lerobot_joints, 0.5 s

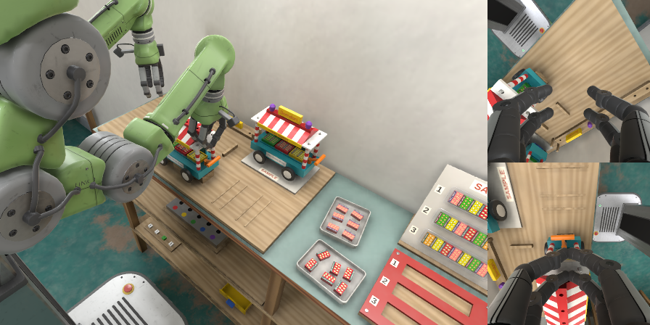R joints -12 -39 91 59 134 141 -41, 419 -90 183, -1 15 -99, -100 -3 0, 0, tips 19 -5 146, 18 5 146, -18 5 147, -18 -6 147. L joints 2 -24 85 53 65 -149 -71, 473 196 198, 1 -7 -100, 66 75 -4, 47, tips 18 33 147, 18 -31 147, -18 -30 146, -18 31 147. Torso joints 797. Base. Camera -24 -585 732, 56 46 -69, 66 -75 4
{"right_j1.pos": -11.7, "right_j2.pos": -38.9, "right_j3.pos": 90.6, "right_j4.pos": 59.4, "right_j5.pos": 134.2, "right_j6.pos": 141.0, "right_j7.pos": -41.5, "right_grip.pos": 0, "right_thumb_x.pos": 18.6, "right_thumb_y.pos": -5.5, "right_thumb_z.pos": 145.9, "right_index_x.pos": 18.4, "right_index_y.pos": 4.8, "right_index_z.pos": 146.3, "right_middle_x.pos": -18.4, "right_middle_y.pos": 4.7, "right_middle_z.pos": 146.5, "right_ring_x.pos": -18.4, "right_ring_y.pos": -5.6, "right_ring_z.pos": 146.5, "left_j1.pos": 2.2, "left_j2.pos": -24.4, "left_j3.pos": 85.5, "left_j4.pos": 52.7, "left_j5.pos": 65.1, "left_j6.pos": -149.0, "left_j7.pos": -70.8, "left_grip.pos": 38, "left_thumb_x.pos": 18.1, "left_thumb_y.pos": 32.7, "left_thumb_z.pos": 146.8, "left_index_x.pos": 18.4, "left_index_y.pos": -30.7, "left_index_z.pos": 146.8, "left_middle_x.pos": -18.4, "left_middle_y.pos": -29.8, "left_middle_z.pos": 146.4, "left_ring_x.pos": -18.4, "left_ring_y.pos": 30.5, "left_ring_z.pos": 146.8, "t1.pos": 796.7, "forward.pos": 0.0, "left.pos": 0.0, "turn_left.pos": 0.0}

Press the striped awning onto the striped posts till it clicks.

{"right_j1.pos": -11.7, "right_j2.pos": -38.9, "right_j3.pos": 90.6, "right_j4.pos": 59.4, "right_j5.pos": 134.1, "right_j6.pos": 141.0, "right_j7.pos": -41.4, "right_grip.pos": 0, "right_thumb_x.pos": 18.6, "right_thumb_y.pos": -4.6, "right_thumb_z.pos": 144.5, "right_index_x.pos": 18.4, "right_index_y.pos": 1.0, "right_index_z.pos": 144.4, "right_middle_x.pos": -18.4, "right_middle_y.pos": -0.3, "right_middle_z.pos": 144.5, "right_ring_x.pos": -18.4, "right_ring_y.pos": -0.6, "right_ring_z.pos": 144.5, "left_j1.pos": -1.6, "left_j2.pos": -30.7, "left_j3.pos": 87.2, "left_j4.pos": 58.6, "left_j5.pos": 70.2, "left_j6.pos": -152.7, "left_j7.pos": -83.1, "left_grip.pos": 24, "left_thumb_x.pos": 18.1, "left_thumb_y.pos": 23.1, "left_thumb_z.pos": 146.8, "left_index_x.pos": 18.4, "left_index_y.pos": -21.4, "left_index_z.pos": 146.8, "left_middle_x.pos": -18.4, "left_middle_y.pos": -21.6, "left_middle_z.pos": 146.3, "left_ring_x.pos": -18.4, "left_ring_y.pos": 21.2, "left_ring_z.pos": 146.7, "t1.pos": 796.7, "forward.pos": 0.0, "left.pos": 0.0, "turn_left.pos": 0.0}
